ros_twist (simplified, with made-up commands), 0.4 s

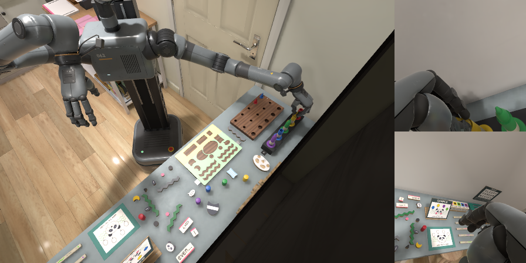R 498 2 462, 0 0 -100, 100 0 0, 96, tips 17 -13 122, 29 106 123, 6 107 125, -18 107 121. L 361 832 135, 4 -2 -100, -54 -84 -1, 4, tips 17 -36 124, 24 -54 125, 6 -58 125, -14 -43 56. Base. Camera 935 311 967, -53 2 -85, 8 100 -3

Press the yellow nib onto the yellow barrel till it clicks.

right_twist: {linear: {x: 0.000, y: 0.000, z: 0.000}, angular: {x: 0.00, y: 0.00, z: 0.00}}
right_gripper: {position: 0.096}
right_thumb: {thumb_x: 0.000, thumb_y: 0.000, thumb_z: 0.000}
right_index: {index_x: 0.000, index_y: 0.000, index_z: 0.000}
right_middle: {middle_x: 0.000, middle_y: 0.000, middle_z: 0.000}
right_ring: {ring_x: 0.000, ring_y: 0.000, ring_z: 0.000}
left_twist: {linear: {x: -0.001, y: 0.000, z: -0.006}, angular: {x: 0.00, y: 0.00, z: 0.00}}
left_gripper: {position: 0.009}
left_thumb: {thumb_x: -0.003, thumb_y: 0.025, thumb_z: 0.006}
left_index: {index_x: 0.000, index_y: -0.014, index_z: 0.003}
left_middle: {middle_x: 0.000, middle_y: -0.016, middle_z: 0.005}
left_ring: {ring_x: 0.000, ring_y: 0.000, ring_z: 0.000}
cmd_vel: {linear: {x: 0.000, y: 0.000}, angular: {z: 0.000}}
